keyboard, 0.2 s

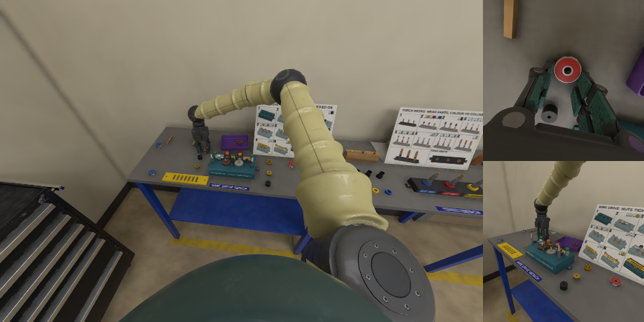R -225 681 782, 0 100 0, 99 0 -12, 38. Base. Head -35 45. Camera 701, 0 71 71, 100 0 0

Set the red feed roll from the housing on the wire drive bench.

> f1 x9
